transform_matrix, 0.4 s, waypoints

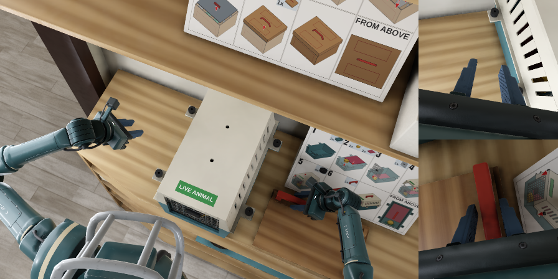R 514 -276 911, -1 57 -82, 100 1 0, 34. L 452 255 1141, 59 -27 -76, -42 -91 0, 34. Base. Camera 54 -166 2248, 37 17 -91, 40 -91 0
right matrix: -0.008 1.000 -0.009 0.514 0.822 0.012 0.569 -0.276 0.569 -0.003 -0.822 0.911; gripper: 0.034
left matrix: 0.687 -0.424 0.589 0.452 -0.324 -0.905 -0.274 0.255 0.650 -0.003 -0.760 1.141; gripper: 0.034
base: 0.000 0.000 0.000

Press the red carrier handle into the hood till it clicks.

right gripper: 0.009
left matrix: 0.687 -0.424 0.589 0.452 -0.324 -0.906 -0.274 0.256 0.650 -0.003 -0.760 1.141
